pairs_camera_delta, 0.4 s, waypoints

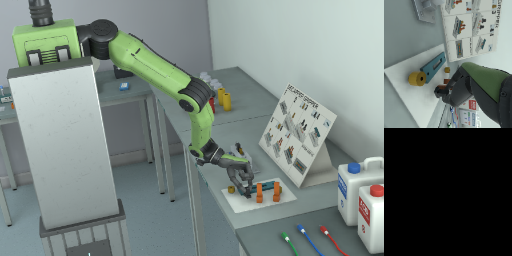R 192 210 1830, 36 87 -34, 92 -26 30, 1, tips 15 35 124, 17 57 125, 6 44 68, -10 40 60. Base. Camera 979, -10 -91 -39

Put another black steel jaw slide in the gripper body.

position x=-3 y=-66 z=+47 rotation rx=-2.2 ry=+3.1 rz=-5.8 grip=-1 thumb thumb_x=+1 thumb_y=+11 thumb_z=-3 index index_x=+1 index_y=-10 index_z=-4 middle middle_x=+0 middle_y=+0 middle_z=-4 ring ring_x=+0 ring_y=+1 ring_z=-3 | base forward=+0 left=+0 turn_left=+0.0
